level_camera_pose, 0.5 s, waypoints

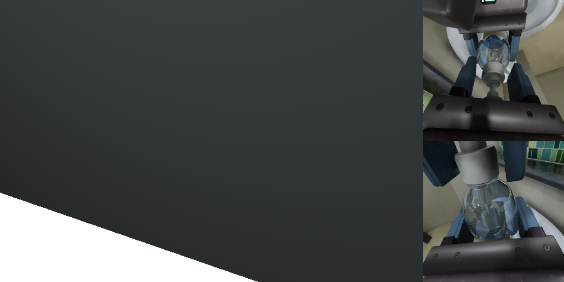R 176 848 1003, 63 0 -78, -78 1 -63, 61. L 171 775 1009, 0 100 0, 91 0 41, 50. Camera 911, -3 55 83, 100 5 0
R544712501563500422422501437061 L543694502500600500591500541050

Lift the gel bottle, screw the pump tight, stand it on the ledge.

R543712501562500422422501438055 L543676503500600500591500541050
